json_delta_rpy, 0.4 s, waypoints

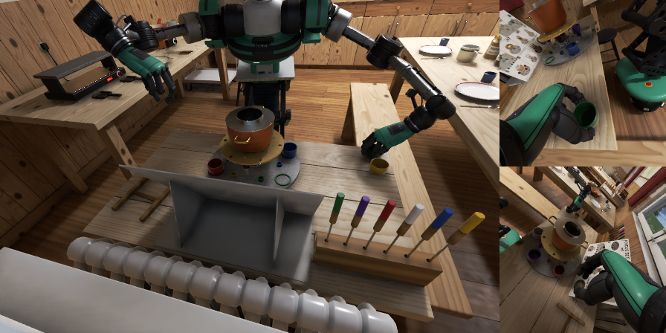R 575 -263 998, -1 -1 -100, 17 99 -1, 22, tips 15 28 124, 23 65 126, 6 65 125, -10 41 66, -22 39 59. L 478 412 731, -24 -4 -97, -18 98 1, 52, tips 15 -12 124, 24 -79 125, 6 -80 125, -10 -40 67, -22 -39 60. Base. Camera 1156 61 1261, -73 -12 -67, -9 99 -7

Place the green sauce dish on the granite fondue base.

{"right": {"position": {"x": 0.2, "y": -0.1, "z": -0.2}, "thumb": {"thumb_x": -0.1, "thumb_y": 0.6, "thumb_z": 0.4}, "middle": {"middle_x": 0.0, "middle_y": 0.2, "middle_z": 0.1}, "ring": {"ring_x": 0.0, "ring_y": 0.0, "ring_z": 0.1}, "little": {"little_x": 0.8, "little_y": -0.4, "little_z": 0.8}}, "left": {"position": {"x": 0.4, "y": 0.0, "z": 1.5}, "grip": 0.34, "thumb": {"thumb_x": 2.1, "thumb_y": -35.3, "thumb_z": -8.0}, "index": {"index_x": -1.1, "index_y": 17.8, "index_z": -2.9}, "middle": {"middle_x": -1.0, "middle_y": 16.1, "middle_z": -4.0}, "ring": {"ring_x": 0.0, "ring_y": 0.0, "ring_z": -3.0}, "little": {"little_x": 1.2, "little_y": 0.0, "little_z": -3.2}}}
